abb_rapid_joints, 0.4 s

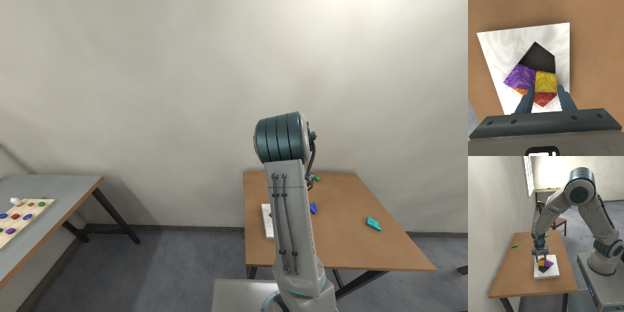R joints -23 31 -44 127 38 36 40, 441 -99 865, 0 0 -100, 100 1 0, 46. Torso joints 494. Base. Camera 10 152 1518, 79 2 -61, 2 -100 0
MoveAbsJ [-22.8,31.5,-44.3,126.7,38.1,35.8,40.0], vmax, fine, tool0;
g_MoveTo 45.9;
Set_torso [493.8];
Set_base [0.0,0.0,0.0];

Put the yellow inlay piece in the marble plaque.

MoveAbsJ [-22.2,32.0,-43.5,126.7,38.9,35.3,39.4], vmax, fine, tool0;
g_MoveTo 41.0;
Set_base [-0.1,0.0,0.0];
